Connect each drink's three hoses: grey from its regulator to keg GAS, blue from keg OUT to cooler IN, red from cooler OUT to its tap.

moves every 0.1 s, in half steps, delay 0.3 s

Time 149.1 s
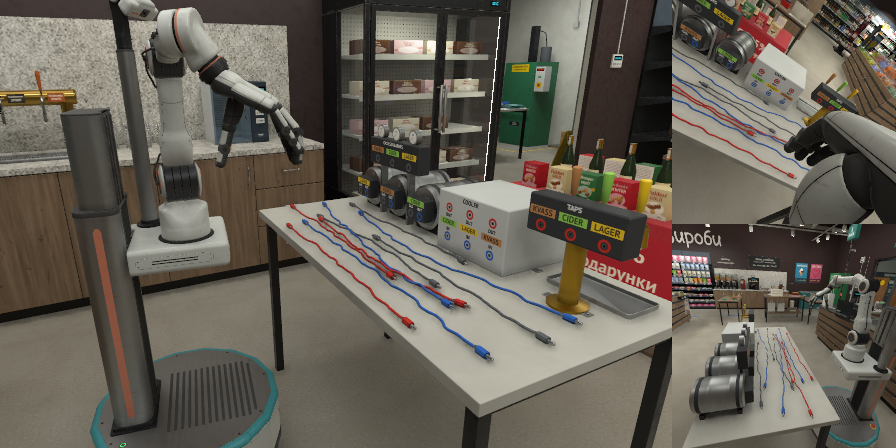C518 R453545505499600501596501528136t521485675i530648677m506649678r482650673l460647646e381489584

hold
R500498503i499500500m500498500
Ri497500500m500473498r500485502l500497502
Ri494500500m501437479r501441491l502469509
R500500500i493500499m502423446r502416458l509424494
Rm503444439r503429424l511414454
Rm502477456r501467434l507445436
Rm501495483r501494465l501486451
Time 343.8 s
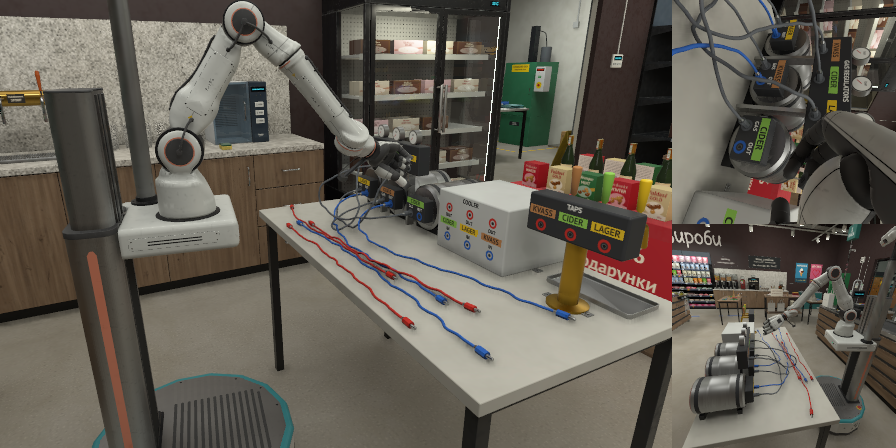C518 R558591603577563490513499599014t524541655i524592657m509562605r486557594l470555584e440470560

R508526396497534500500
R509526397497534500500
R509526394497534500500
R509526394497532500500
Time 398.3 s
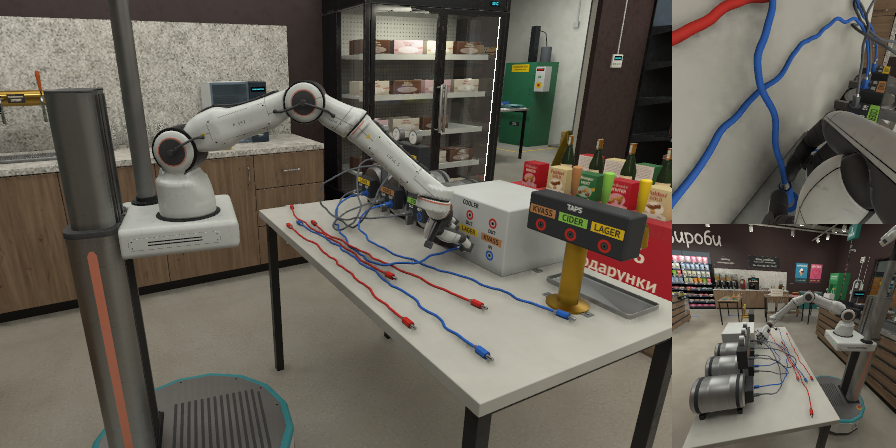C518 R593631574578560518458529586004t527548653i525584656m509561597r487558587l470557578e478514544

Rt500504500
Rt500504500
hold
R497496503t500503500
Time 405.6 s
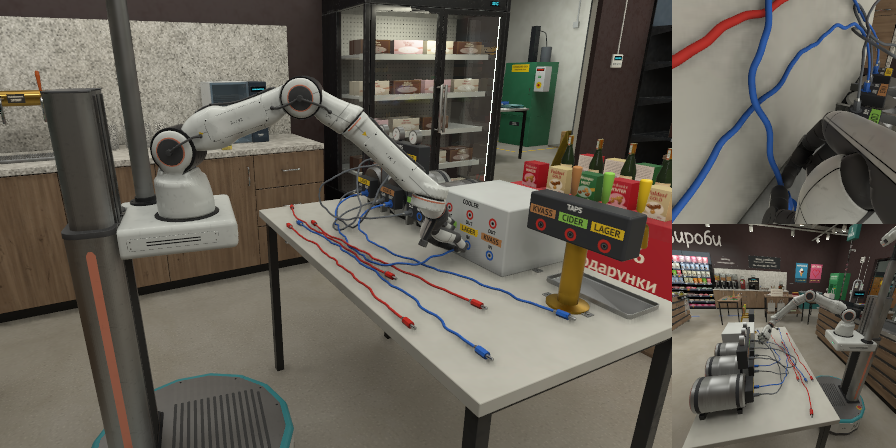C518 R591630575577561517458529586000t530553654i527575655m509564589r486560580l469559572e478514544

R529492509
R522492505t499530484i505472483
R516492500t499528486i505475485
R507492496t498525487i504477486m500500501r500501500
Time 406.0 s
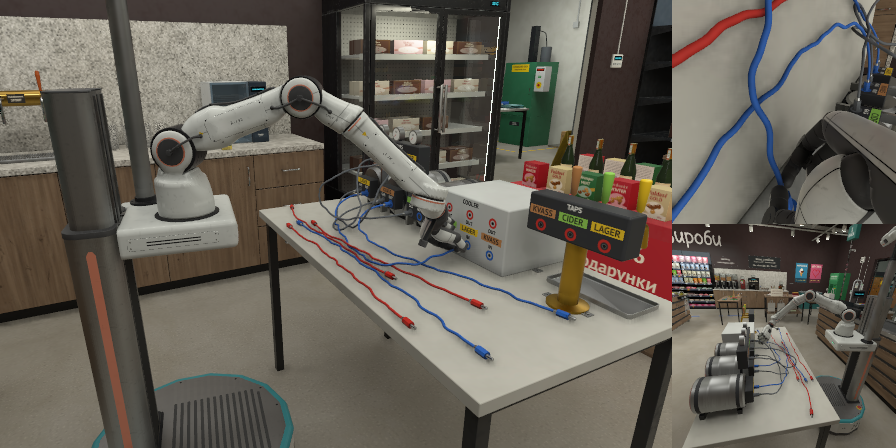C518 R591630575578561517458529586000t530553654i527575655m509564589r486560580l469559572e478514544

R505492496t498522488i504479488m500500502r500500501l501500501
R506494498t498519490i504481490m500499503r500500502l501499502
Rt497519490m500499503r500499502
Rt498520489i504481489r500499502l501499502
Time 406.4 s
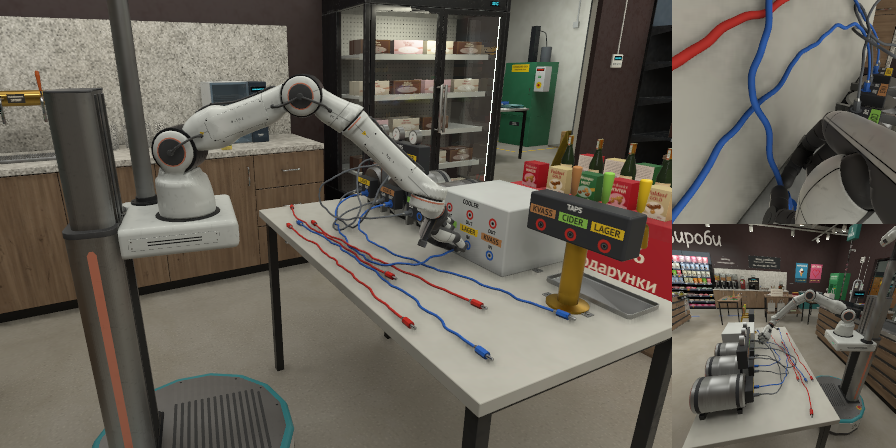C518 R591630574578560517458530586000t530554655i527575656m509564589r486561580l469559572e477512544

Rt498521489i504480489
R504494499i504480488
R503496500
R504496502t498522487i504479487
R510496502i504478487
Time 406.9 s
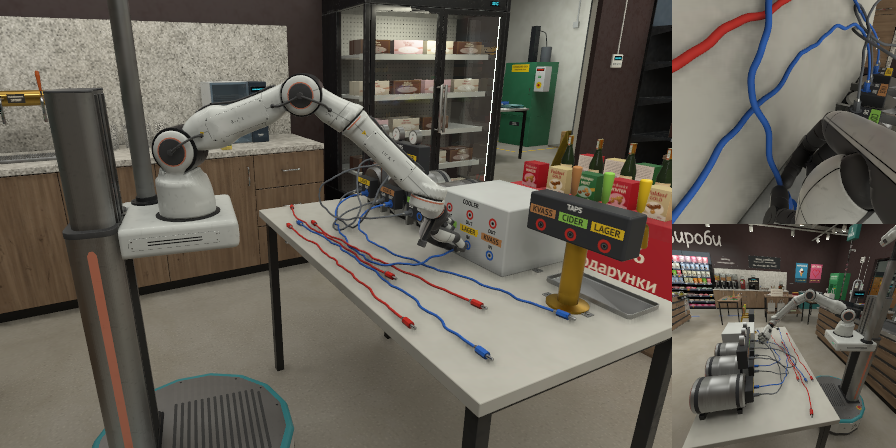C518 R591630574578560517458530586000t530554655i527575656m509563592r486559583l470558575e477512544

R515494505t498523487r499501499
R519494507i504477486l500501499
R525494508t498524487m500500499
R529494509t499525486i505476485
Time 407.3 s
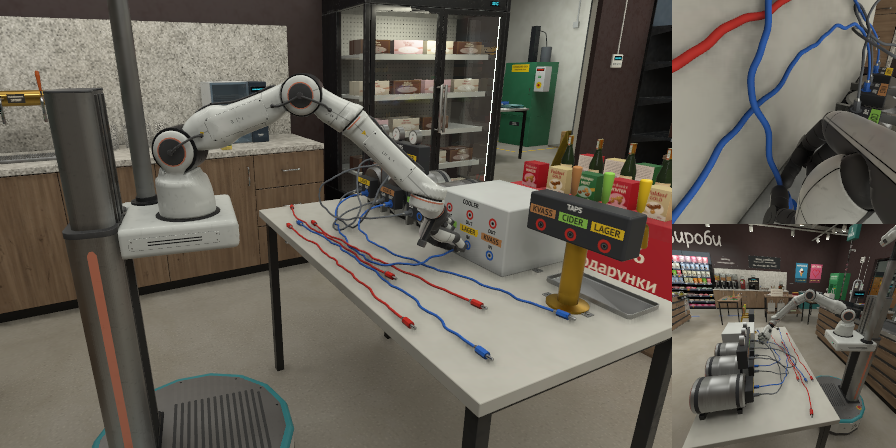C518 R591630574578560517458530586000t530554655i527575656m509563593r486559583l470558575e477513544

R533492511
R539492514
R541492514
R535494510t498526486i505475485m500501499r500500499
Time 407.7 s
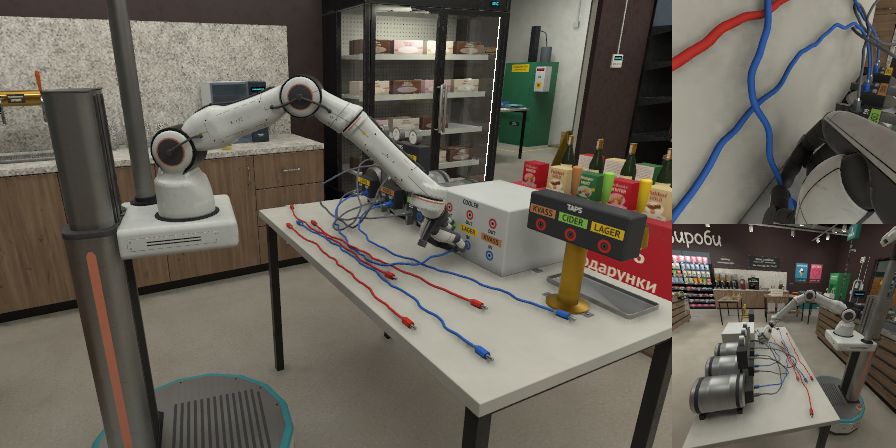C518 R591630574578561517458529586000t530554654i527575655m509563592r485560582l469559574e477513544

R535494510
R535494513t498527486i505474485l500500499
R533496514
R531496515t498528485i505473484m500500499r500501499
R527496513
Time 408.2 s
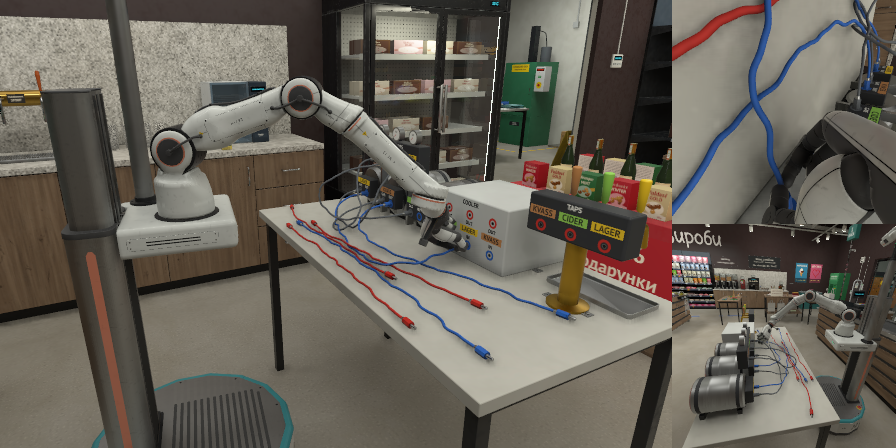C518 R592630575578561517459529586000t531554653i527575654m509564591r486560581l469559574e478514545

R519496507t499529484i506472483r500501499l501501499
R510496502
R500498497
R497498497
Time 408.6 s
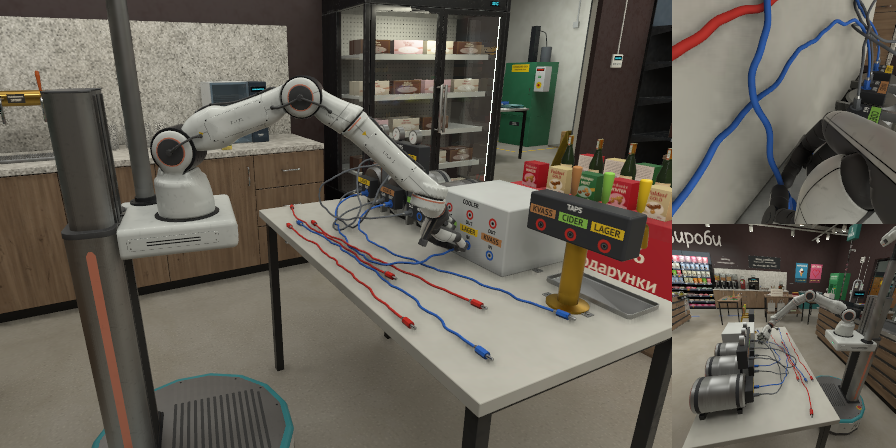C518 R592630575578560517459530586000t531554653i527575655m509564590r486561581l469559573e478513545

Rt499530482i506472481m500500499r500500499
hold
hold
R498498501t499527484i505475483m500500501r500500501
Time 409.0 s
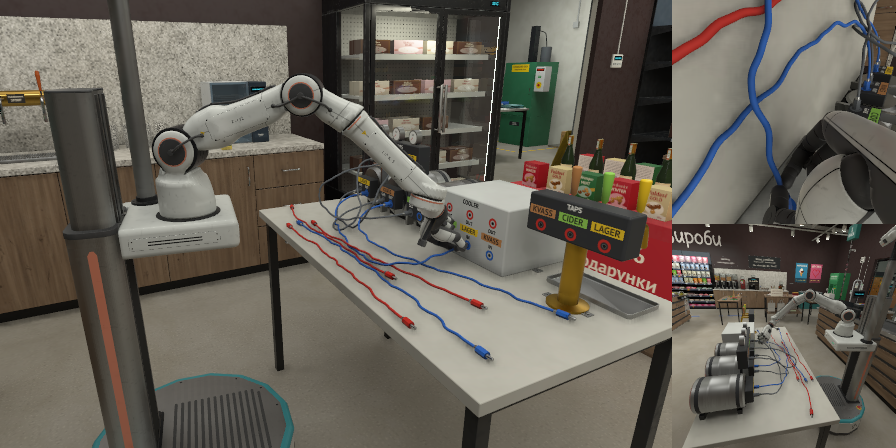C518 R591630575578560517459530586000t530554655i527574656m510564590r486561580l469560573e477512545

R495496504t497517491i503486491m500499507r500497504l500500503
R487482503t495505498i500499498m499498514r500499507l502496507
R480460504t494500500i499505501m499500509r500498508l501496510
R474434504t493501499i499505500m500500504
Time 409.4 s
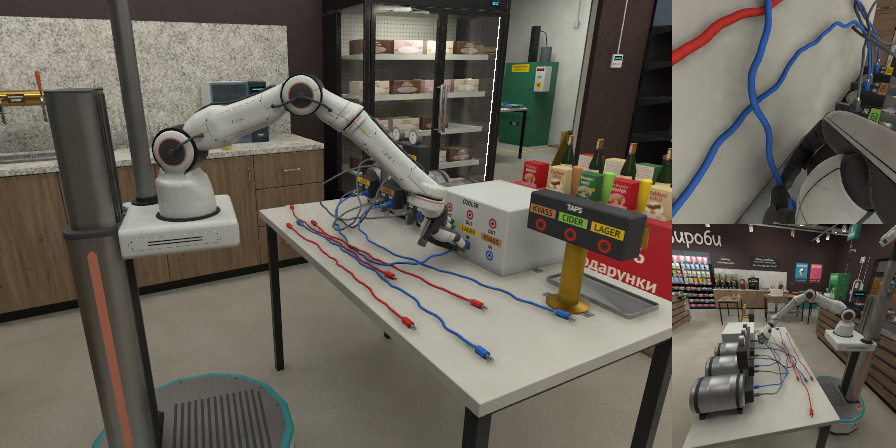C518 R591630575578560517459530586000t530554655i527574656m510563590r486561580l469560573e477512545

R474416507t494503497m500500503l500499505
R485434505t499500500i500501500m500500503r500500503
R497454503t501500500m500500503
R500474500m500500503r500500503
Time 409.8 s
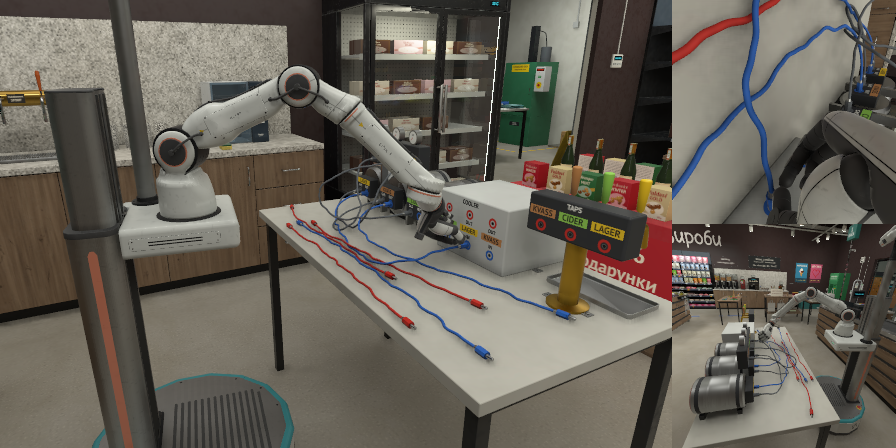C518 R588620576579559517459530586000t524555655i526579657m509562600r486558589l470555583e472501545

Rr500499502
Rr500499502
hold
hold
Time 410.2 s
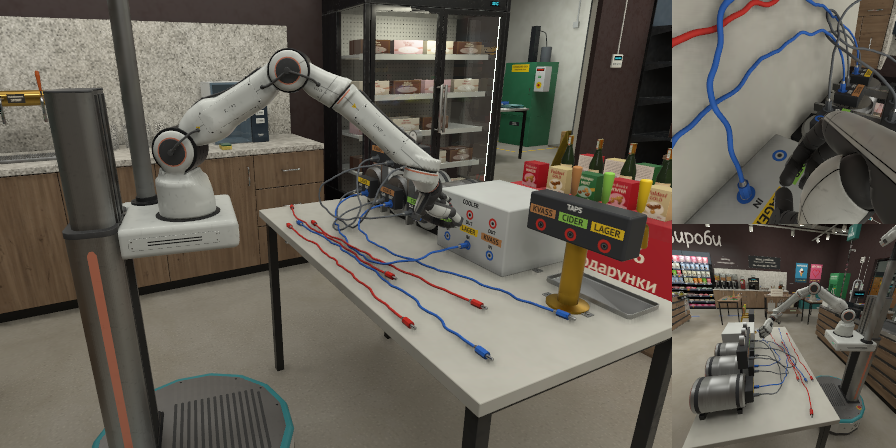C518 R587612576578560517459530586000t524555655i526580657m509562604r486558592l470555584e470498545

B501495500
B502487500
B503477500
B504468501
B505460501
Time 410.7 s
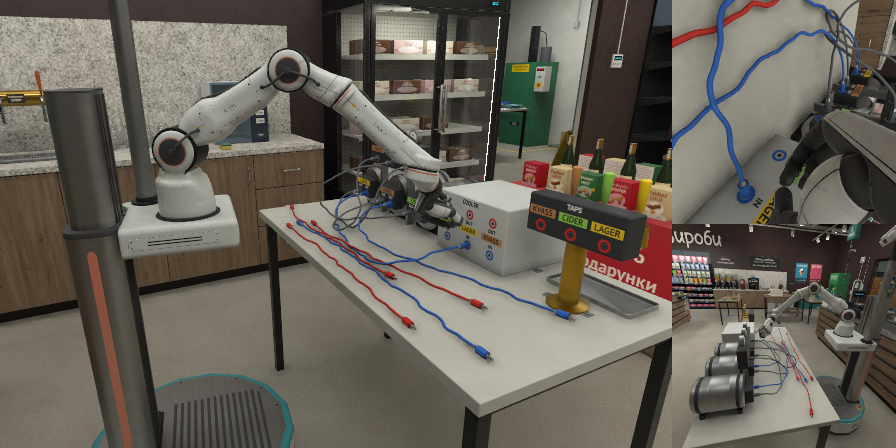C518 R587612575578560517459530586000t524555655i526580657m509561605r486557593l470555584e471498543

B506453501
B507446501
B508441501
B508437501
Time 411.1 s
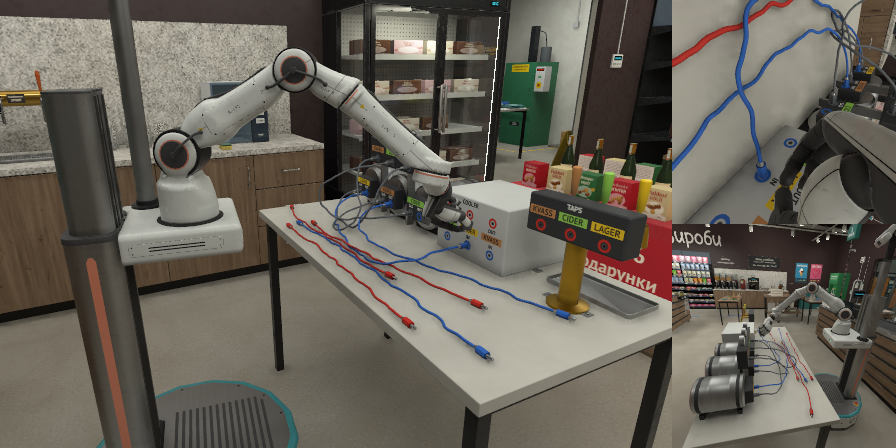C518 R593612562578560517459530586000t524555655i526580657m509561605r486557593l470555584e478498528

B508434501
B509433501
B509431501
B509433501
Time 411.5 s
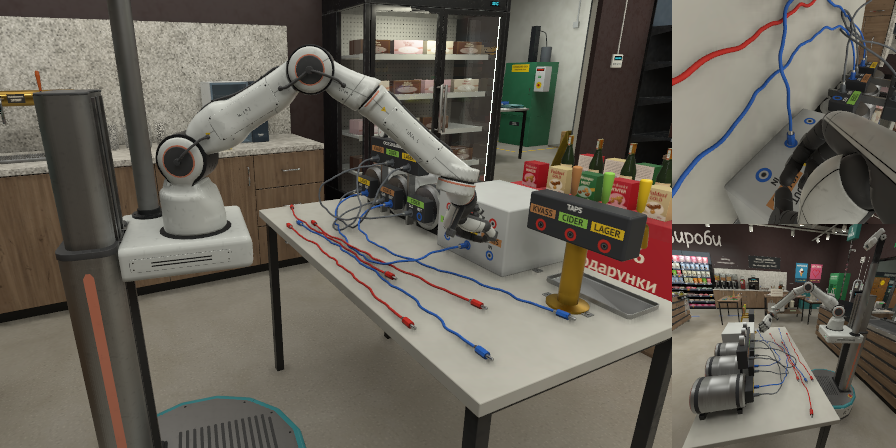C518 R604612538578560517458530586000t524555655i526580657m509561605r486557593l470555584e489498503

B508435501
B508438501
B507443501
B507448501
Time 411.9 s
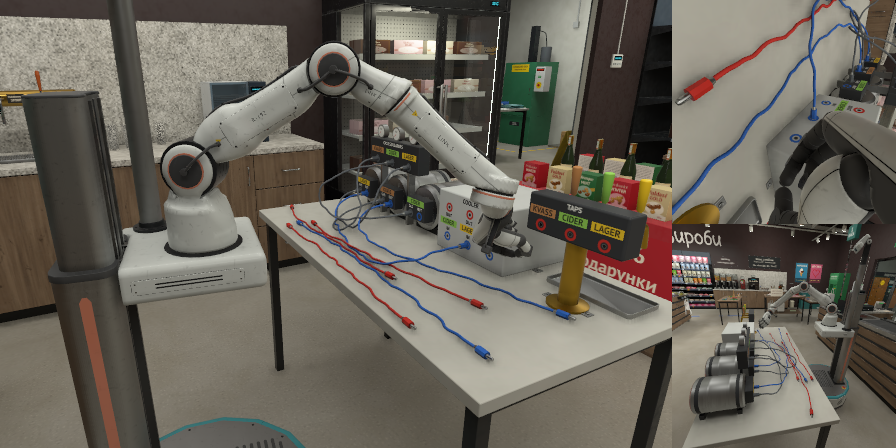C518 R617612511578560518458530586000t524555655i526580657m509561605r486557593l470555584e501498476

B506456501
B504464500
B503473500
B502481500
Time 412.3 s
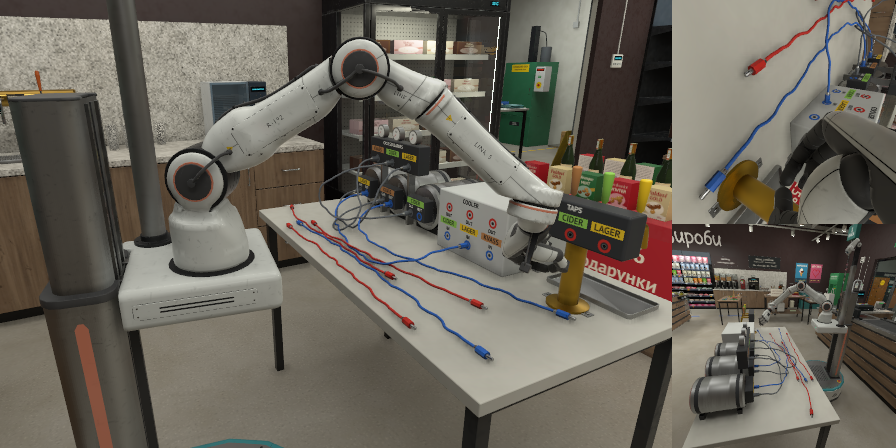C518 R626612492578560518458530586000t524555655i526580657m509561605r486557593l470555584e509498460

B502491500
hold
hold
hold
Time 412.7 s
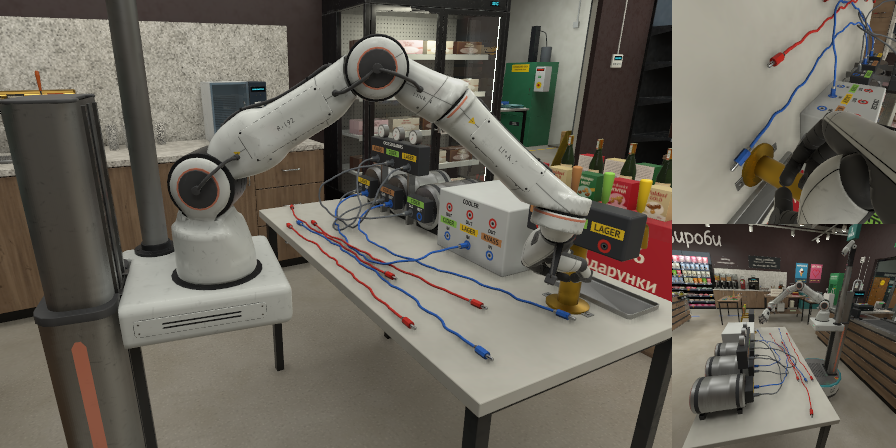C518 R631612480578560518457530586000t524555655i526580657m509561605r486557593l470555584e514498448

hold
R497498503
R490502516504500502500
R480508535510502505500
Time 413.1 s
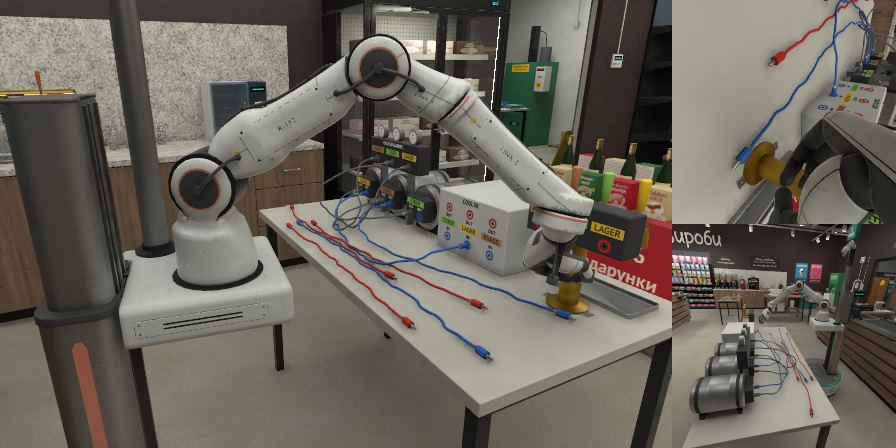C518 R631612480578560518458530586000t524555655i526580657m509561605r486557593l470555584e514498448

R470514557516504507500
R463516571519504507500
R462516575521504509500
R462520578522504510500
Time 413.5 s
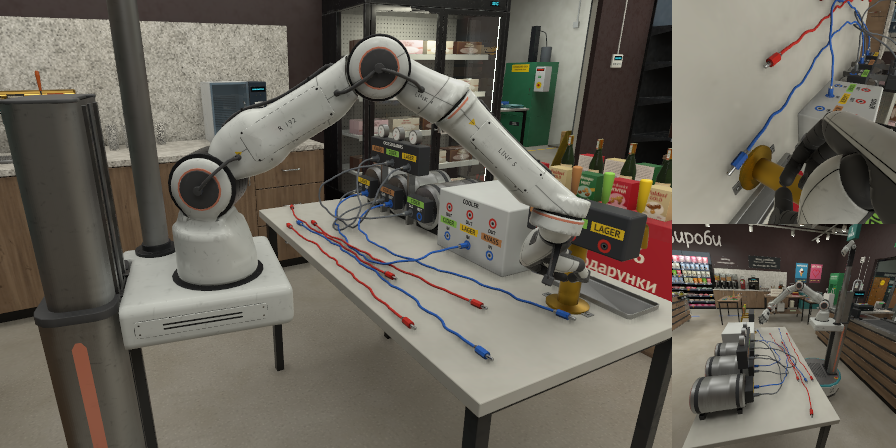C518 R629613484577561519458526587000t524555655i526580657m509561605r486557593l470555584e514498449

R467536566521504509500
R474550549516502507500
R485548523511500504500
R495540507507500502500
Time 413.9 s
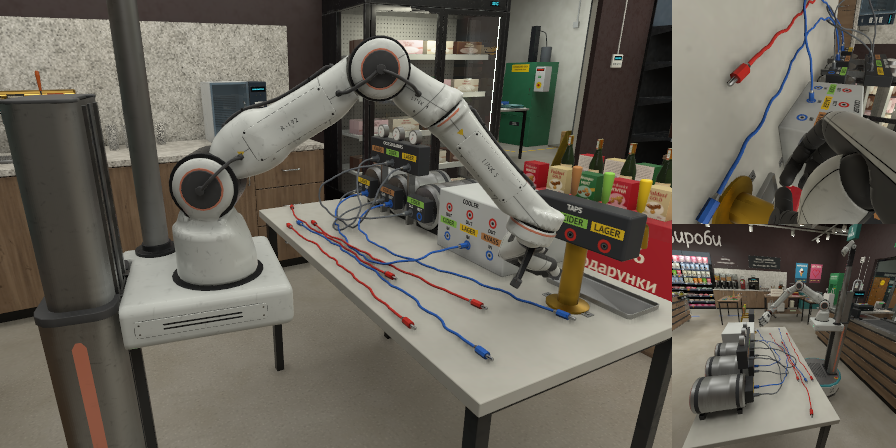C518 R621617500574563525460510591000t524555655i526580657m509561605r486557593l470555584e515499454

R497522497
hold
hold
hold
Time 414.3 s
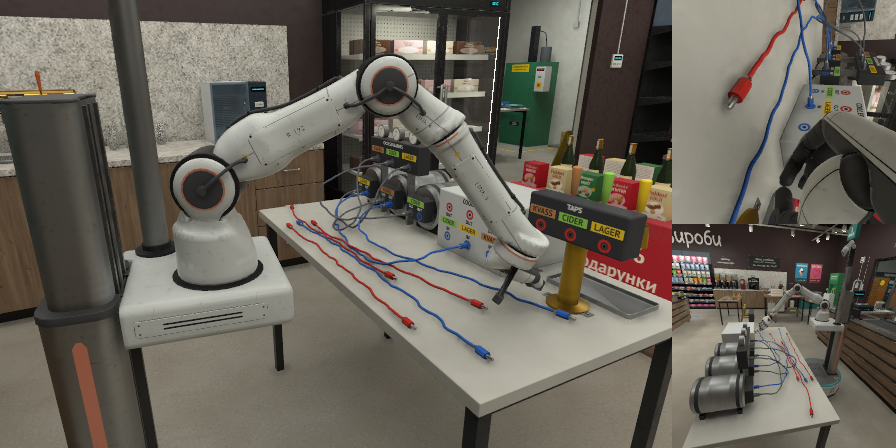C518 R618628507571563530461500592000t524555655i526580657m509562605r486557593l470555584e519506456

R520510501500494500500
R539526503500490500500
R538542501500490500500
R521544500
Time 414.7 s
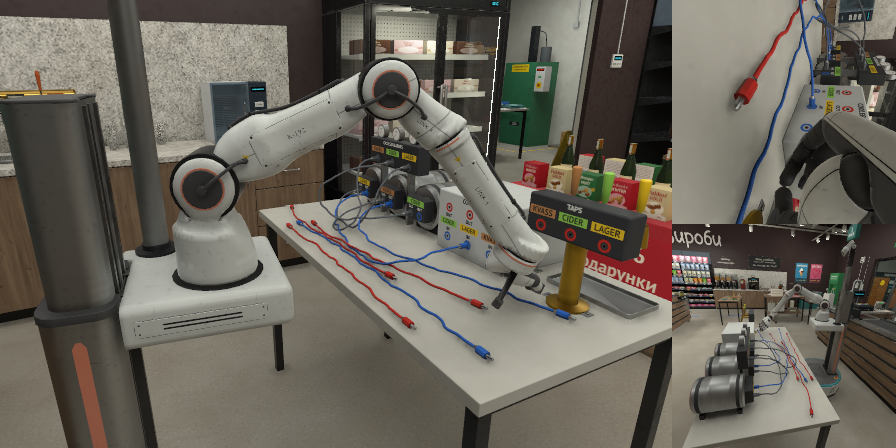C518 R618629507571563531461500592000t524555655i526580657m509562605r486557593l470555584e520509456

R495534494502498499500
R469520485
R451506479
R442500476499500498500
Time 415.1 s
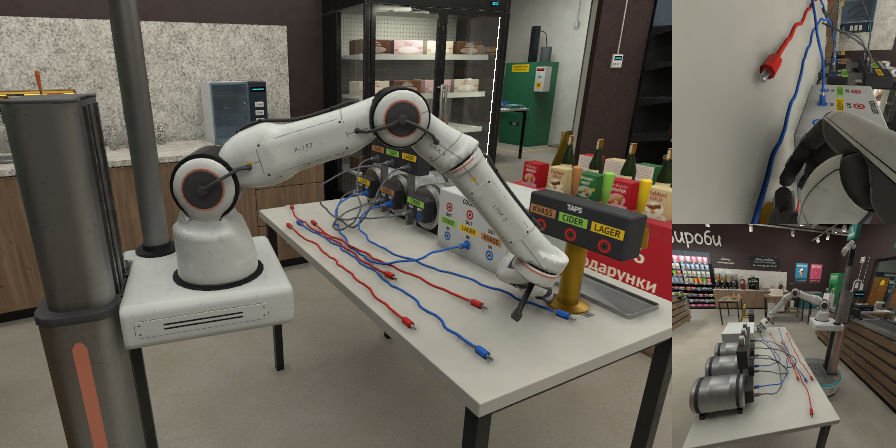C518 R625638508569563535455500589000t524555655i526580657m509562605r486557593l470555584e525520455

R439502476i500499500
R442496479t501496500i499502500
R457472484t501494500i499504499
R472446489t501494500
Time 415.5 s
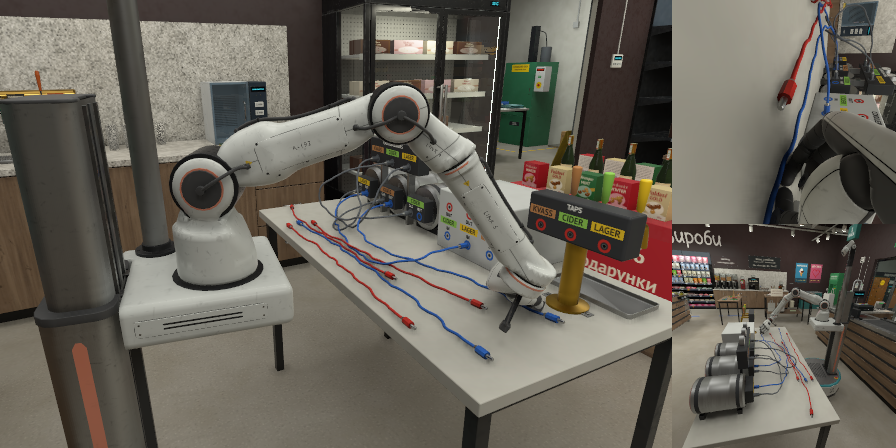C518 R615639503570562535455500589000t524555654i526580657m509562605r486557593l470555584e522513452

R482438492t500498500i500502500
R484450493
R490472495t500501500
R496490498t500501500
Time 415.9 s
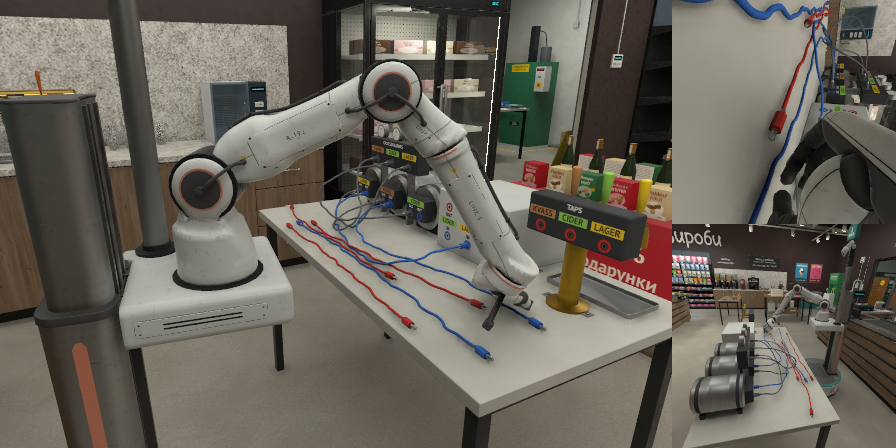C518 R607634501570562535455500589001t524549654i526583656m509562605r486557593l470555584e519506451

hold
hold
R498482501500508500500t500497500i499503500
R498468501500518500500t500491500i499508500
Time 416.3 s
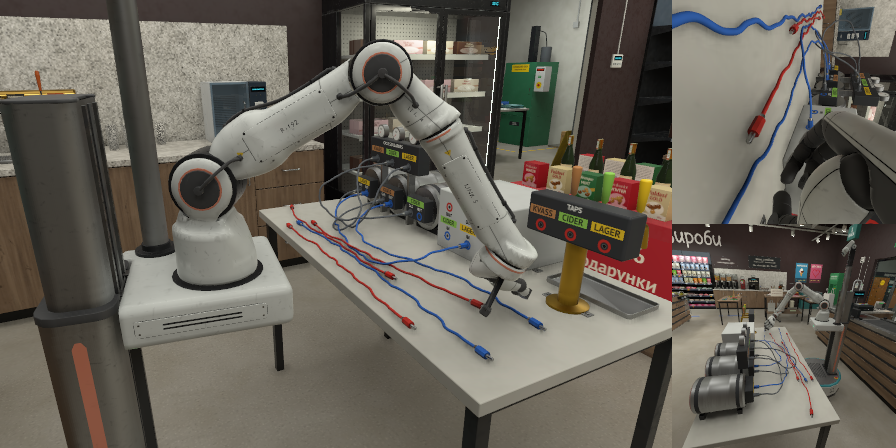C518 R605627500570563535455500589001t524550655i526583657m509562605r486557593l470555584e516500451

R497464500500528500500i499508500
R500472494500534500500
R502482490500536500500
R503490485500538500500
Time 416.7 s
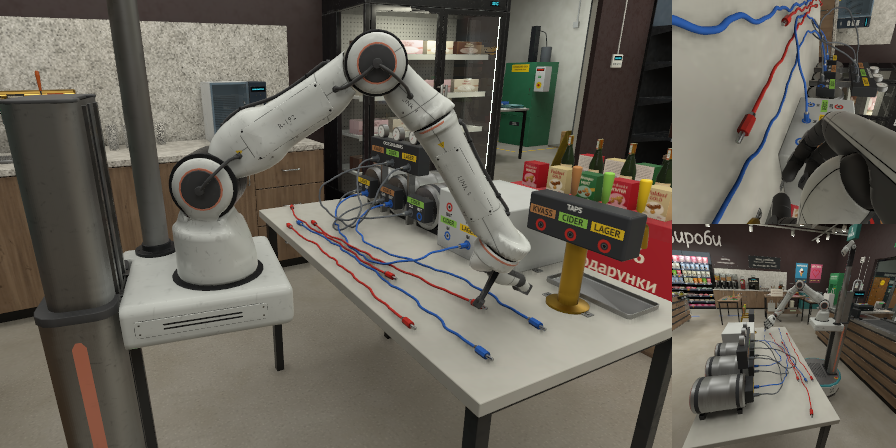C518 R605623499572563528463500593009t524545655i525589657m509562605r486557593l470555584e513496452

R504494483502538499500
R504494483500536497500
R504494483499538498500
R504492486499538498500
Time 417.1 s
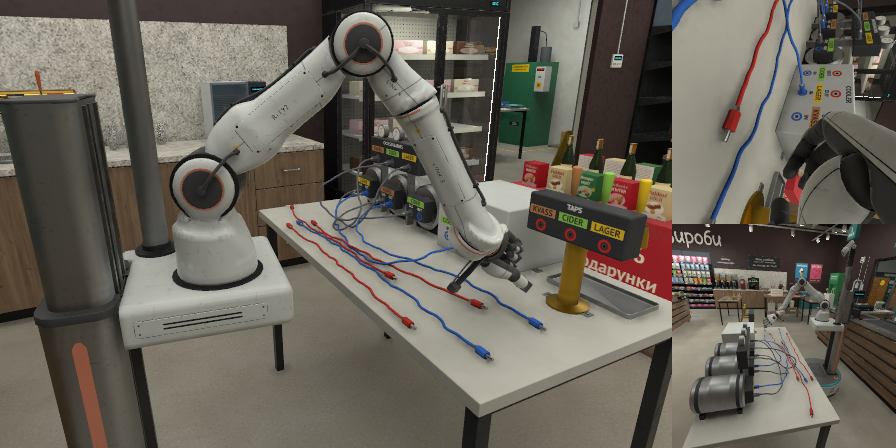C518 R606620495577563505494499600014t524541654i525592657m509562605r486557593l470555584e507488456

R505492485499538498500
R505494485499538498500
R507494486499538498500
R507494486499538498500
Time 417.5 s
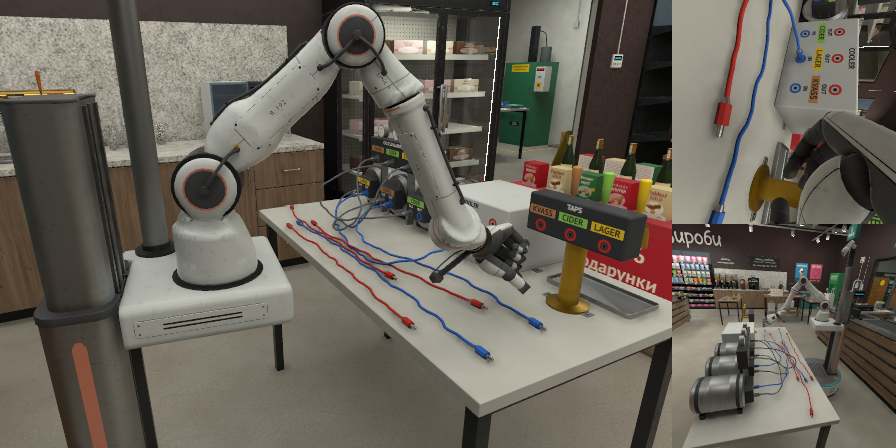C518 R608619491576563483522500597014t524541655i525592657m509562605r486557593l470555584e503485461

R508492485499538498500
R508492485499538498500
R508492485499538498500
R508492485499538498500
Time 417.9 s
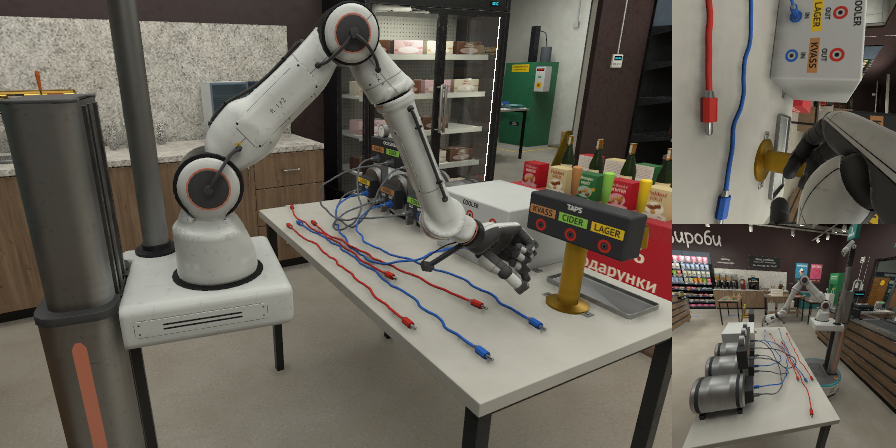C518 R609618486568563462549500587014t524541655i525592657m509562605r486557593l470555584e501484467

R510492487499538498500
R511494485497538500500
R511494485497538500500
R511498485499538498500
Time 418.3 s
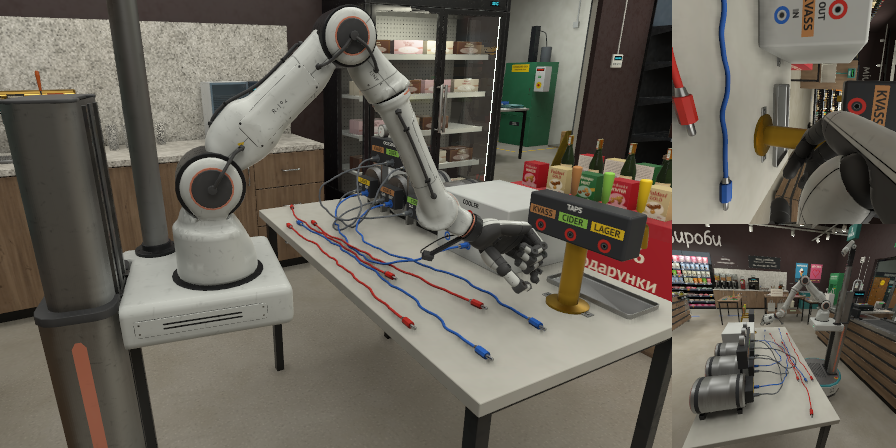C518 R610617483556564447569500573014t524541655i525592657m509562605r486557593l470555584e501485472

R508514488499536498500
R508532491497534500500
R505542496497530500500
R503540500499522498500
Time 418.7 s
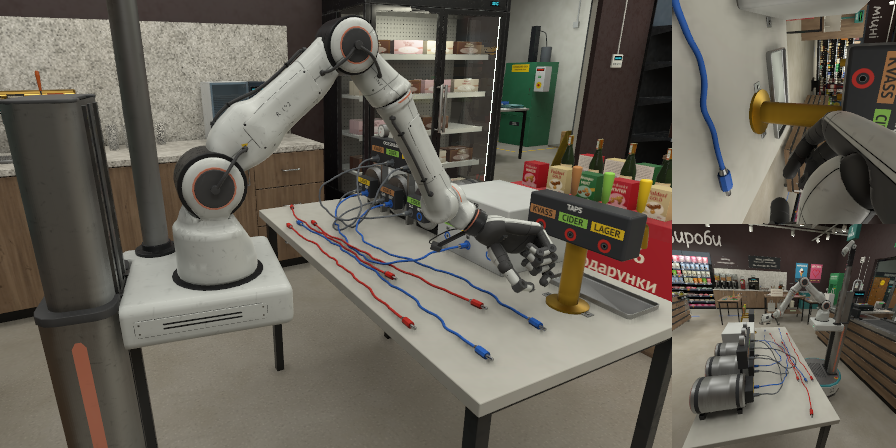C518 R612618479537564432588500548014t524541655i525592657m509562605r486557593l470555584e503490479

R500524500499510498500
hold
R500498497499500498500
hold
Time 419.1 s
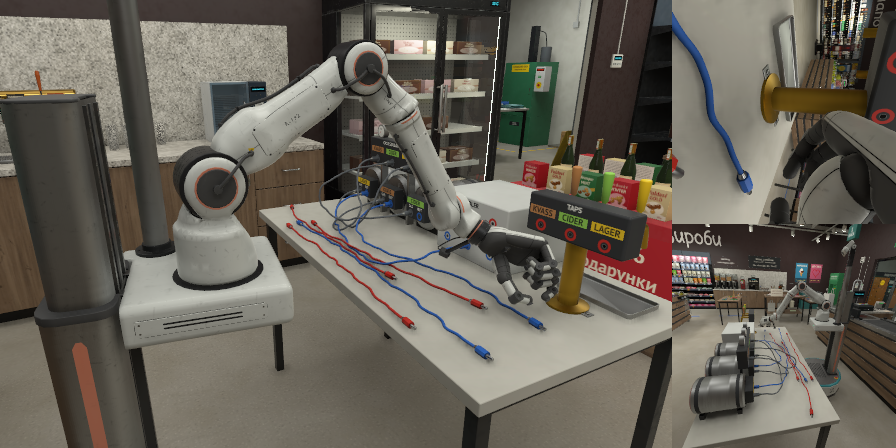C518 R612626478525564427594500533014t524541655i525592657m509562605r486557593l470555584e507498484

hold
hold
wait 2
R500496497
hold
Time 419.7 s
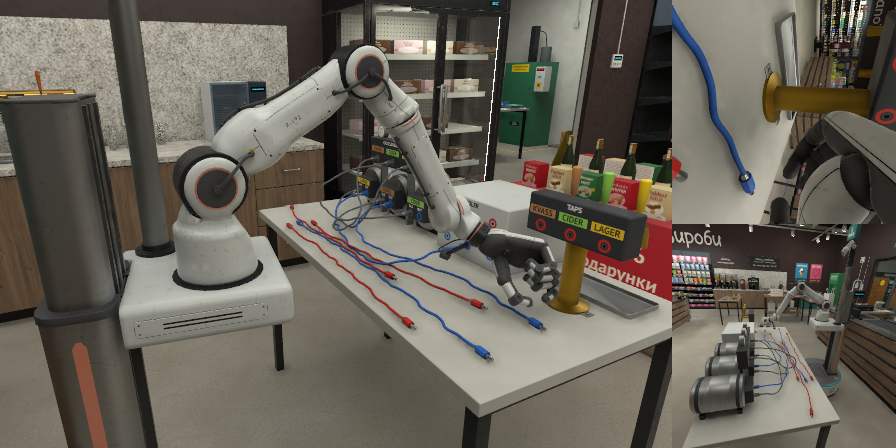C518 R612626478525563426595500532014t524541655i525592657m509562605r486557593l470555584e508499484

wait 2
R499518498500498500500t500499500i500502500
R499538496500494500500
R499552496503494500500t500499500
R499550496503496500500
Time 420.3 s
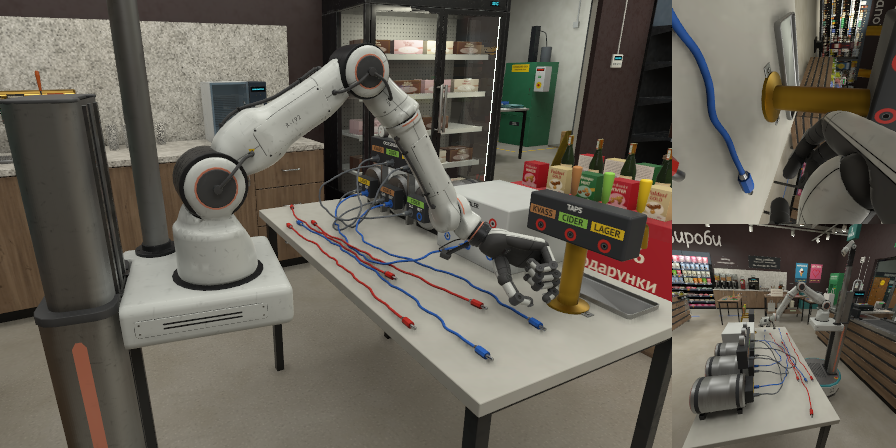C518 R612626478525563426595500533014t524541655i525592657m509562605r486557593l470555584e508500484

R497540497
R499528498
hold
R499502498
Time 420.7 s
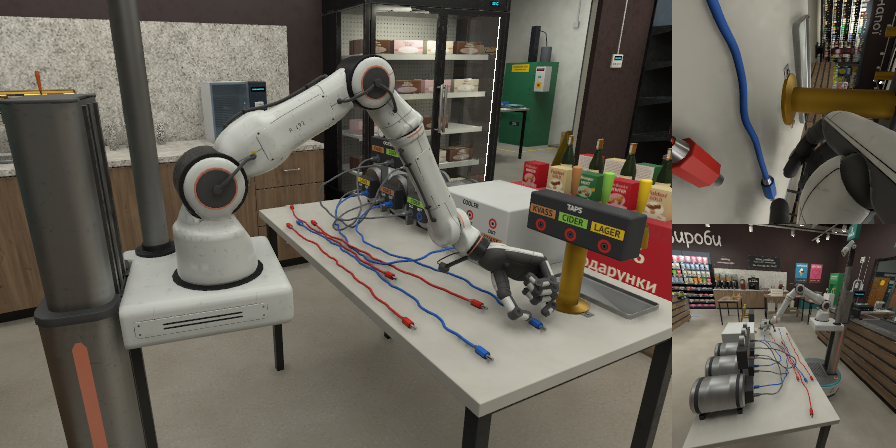C518 R612637477527564428593501536016t524540654i525594657m509562605r486557593l470555584e512507485

Rt501503500i500497500
Rt501505500i500495500
hold
Ri501495500
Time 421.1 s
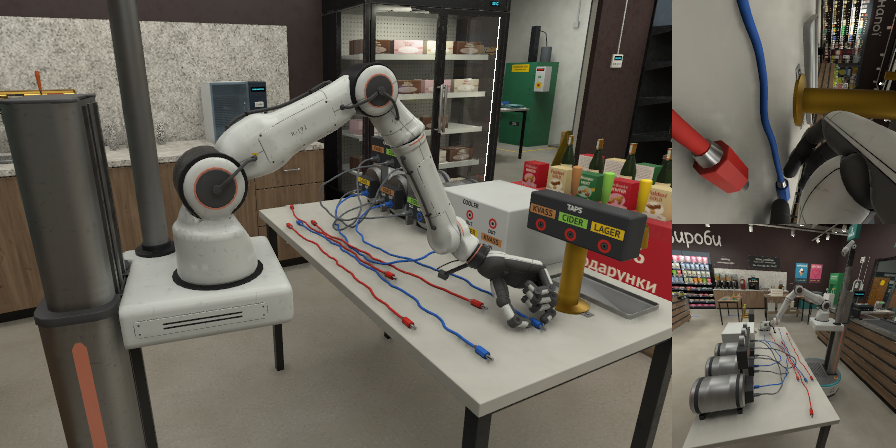C518 R613639477528564428593500536016t524540654i525593657m509562605r486557593l470555584e513508485

Ri501495500
Rt501501501i501495500
Rt500502501i500495500
Rt500503500i500495500
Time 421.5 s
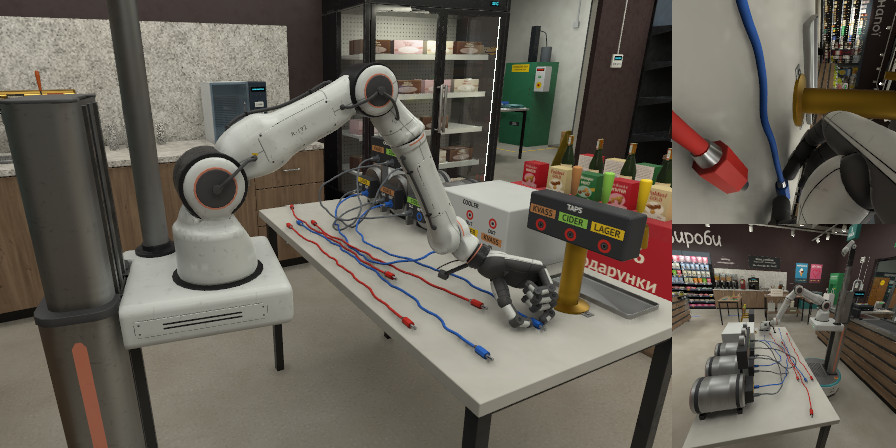C518 R613639477528564428593500536009t524544654i525589657m509562605r486557593l470555584e513508485

Rt500504500i500495500
Rt501504500i501494500
Rt501500500i501494500
Rt502509495i502490494m500500498r500500498l500501499
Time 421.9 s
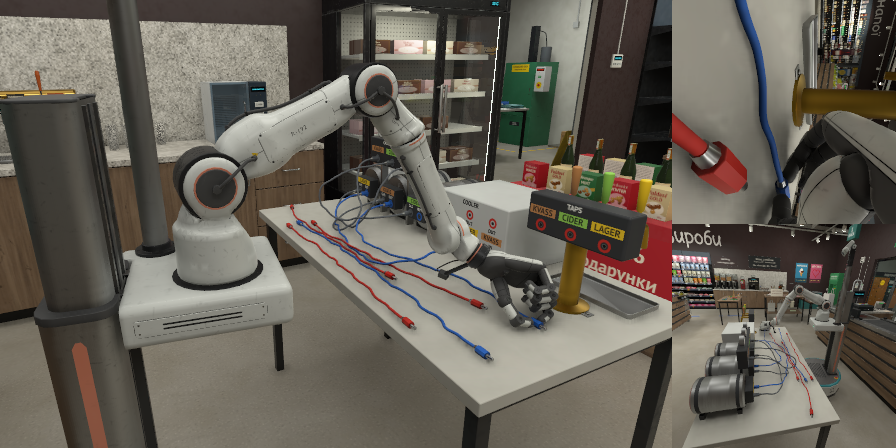C518 R613639477528564428593500536004t524547655i525584657m509562605r486557593l470555584e513508485

Rt503521489i504480487m500500495r500500496l501501497
Rt504530483i506474481r500500496l501501496
Rt504528485m500500495r500500496l501501496
Rt504529485i504472482m500500496r500500496l501501496
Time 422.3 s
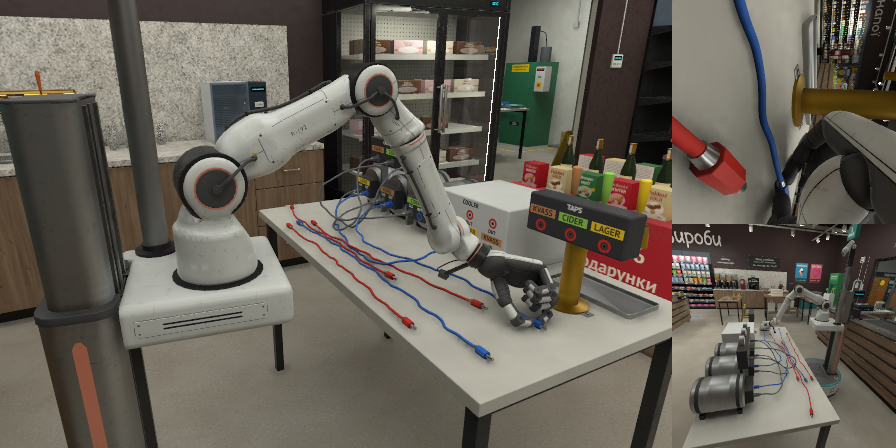C518 R613639477528564428593500536001t525549654i527581656m509562603r486557592l470556583e513508485

Rm500500496r500500496
Rm500500496r500501496l500501497
Rm500500496r499501496l500501497
R497498497500498500500m500500496r499501496l500501497
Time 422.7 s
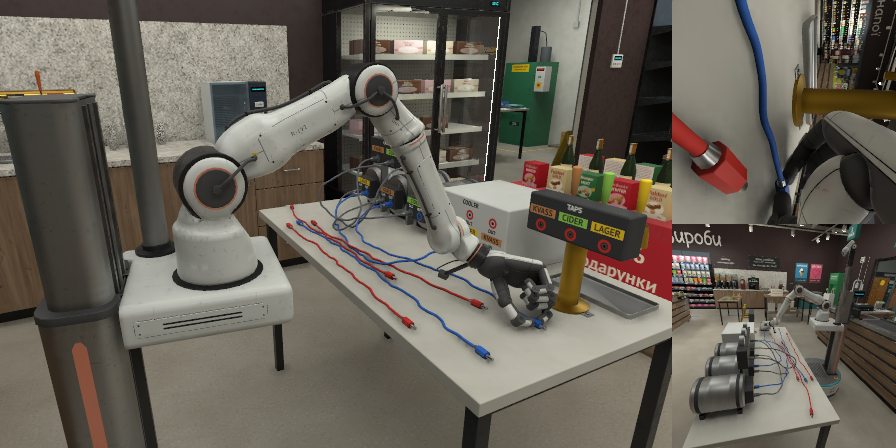C518 R613639477528564428593500536001t524549654i526581657m509562597r486557586l470557578e513508485

R497476497500496500500m500500496r499501497l500501497
R494448500498494501500
R486416515496486501500t504526485i506475483m500501497r500502498l500501498
R474404528494476502500t504526486m500502498r500502498
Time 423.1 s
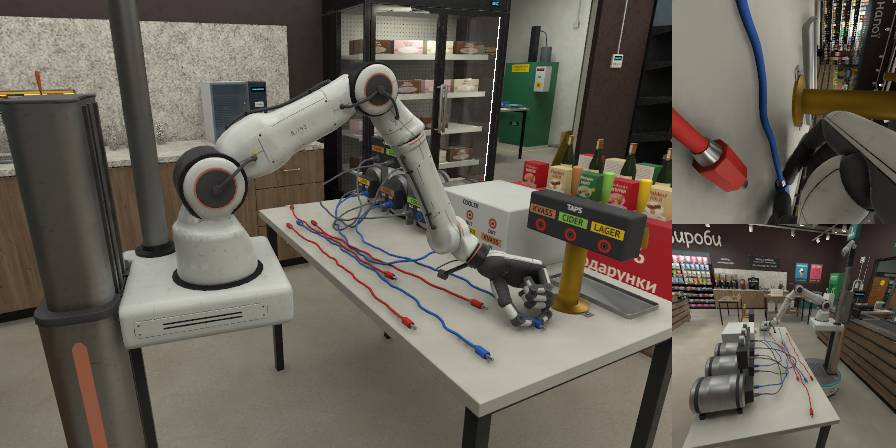C518 R612638477529564429593500537001t524549654i526581657m509562592r486558582l469558574e512506485

R463402540494470502500t503522488i505478486m500502498r500502498l500501498
R460408545494468502500t503524487i505477485r499502498
R458408549494466502500t504526486i506475483r499502499
R458408549494466505500t504529484i506472481
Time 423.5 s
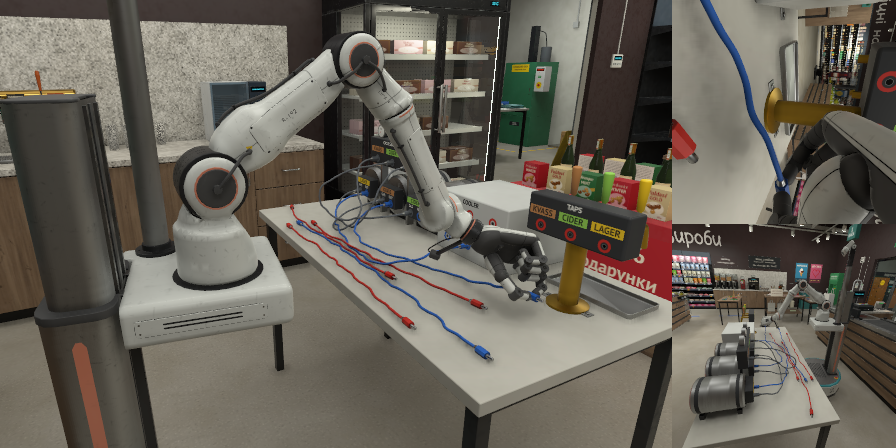C518 R608619483540561432585502552002t524549654i526581657m509564589r486560580l469560572e502490481

R457408548494468505500l501500501
R457410548493468504500
R457410548493466504500
R458412549495466504500
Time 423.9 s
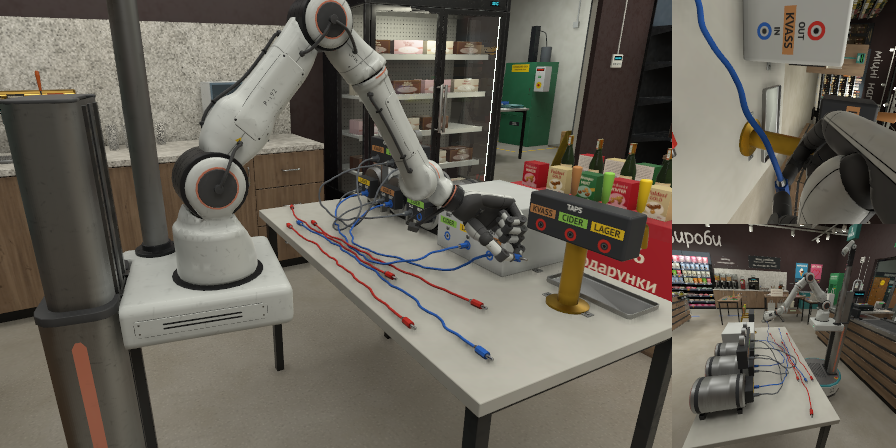C518 R600599495555559441569507572002t524549654i526581657m509564588r485562579l469560571e486474476

R461420550495464504500
R465436551494464505500
R472458550494464505500
R478478548495466504500
